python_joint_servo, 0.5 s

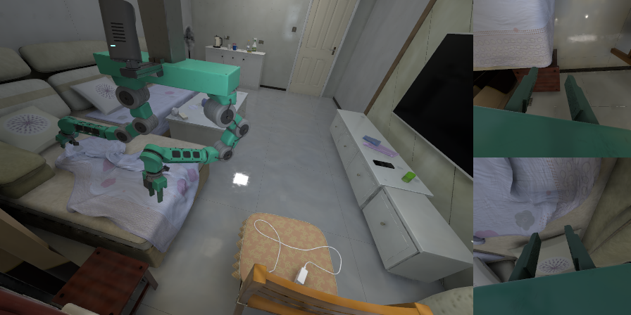R joints 82 -9 54 50 15 -71 27, 75 -868 552, 2 -58 -81, 100 3 0, 44. L joints -35 -49 71 93 46 -133 64, 310 32 637, 17 -6 -98, 32 95 0, 50. Torso joints 11. Base. Camera 715 488 1334, -76 -16 -63, -27 96 9
right.servo_j([1.428, -0.150, 0.947, 0.875, 0.268, -1.238, 0.473])
right.gripper.move(0.044)
left.servo_j([-0.613, -0.861, 1.241, 1.622, 0.799, -2.314, 1.124])
left.gripper.move(0.050)
torso.move(0.011)
base.move(0.000, 0.000, 0.000)

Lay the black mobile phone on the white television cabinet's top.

right.servo_j([1.458, 0.026, 0.799, 0.740, 0.159, -1.044, 0.472])
right.gripper.move(0.065)
